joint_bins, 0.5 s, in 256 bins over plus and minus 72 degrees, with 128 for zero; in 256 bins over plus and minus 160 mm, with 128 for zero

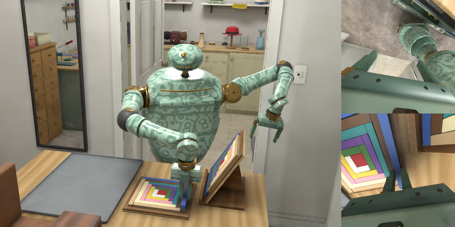R joints 101 18 -98 65 125 -101 -78, 608 -124 58, 0 -1 -100, 41 91 -1, 16. L joints 30 113 -27 138 142 -91 46, 259 361 111, -22 -15 -96, -21 -96 19, 110. Torso joints 274. Base. Camera 1760 -455 806, -92 21 -33, 22 98 2

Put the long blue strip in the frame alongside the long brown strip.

125 128 129 128 124 131 125 22 128 128 128 128 128 128 128 255 128 128 128 128
